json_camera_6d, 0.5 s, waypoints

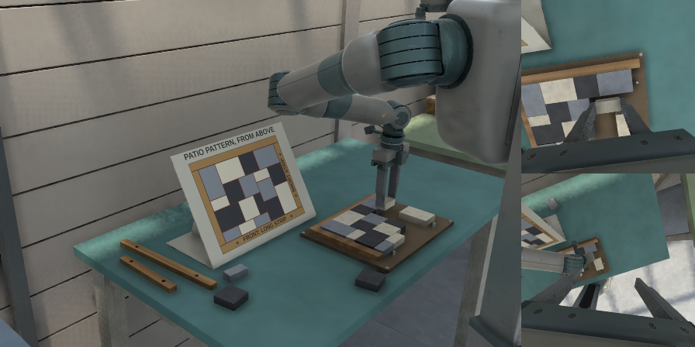R 495 -330 1543, -1 93 37, 94 -12 32, 128. L 370 76 1637, -1 93 38, 68 -27 68, 56. Base. Camera 1628, 1 -93 -38
{"right": {"position": [0.495, -0.330, 1.543], "rotation": [-0.347, -0.353, 0.869, 0.938, -0.123, 0.325], "gripper": 0.128}, "left": {"position": [0.370, 0.076, 1.637], "rotation": [-0.733, -0.262, 0.628, 0.680, -0.269, 0.682], "gripper": 0.056}, "base": [0.000, 0.000, 0.000]}

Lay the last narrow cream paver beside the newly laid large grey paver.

{"right": {"position": [0.495, -0.330, 1.543], "rotation": [-0.347, -0.353, 0.869, 0.938, -0.124, 0.324], "gripper": 0.128}, "left": {"position": [0.366, 0.101, 1.651], "rotation": [-0.733, -0.262, 0.628, 0.680, -0.270, 0.682], "gripper": 0.046}, "base": [0.000, 0.000, 0.000]}
